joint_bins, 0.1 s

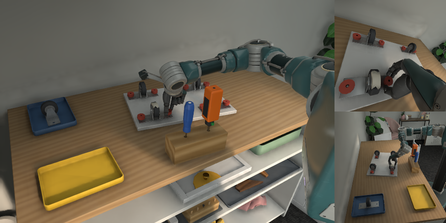R joints 76 60 -85 107 48 -104 128, 526 -327 41, 10 2 -99, 15 -99 0, 28, tips 17 26 124, 24 68 125, 6 69 125, -10 40 61, -22 40 55. Torso joints 609. Base. Camera 232 443 557, 30 -79 -54, -93 -37 3

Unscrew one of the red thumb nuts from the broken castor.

132 123 123 120 137 122 145 34 129 140 123 127 122 126 128 122 125 128 128 127 128 128 127 128 128 128 128
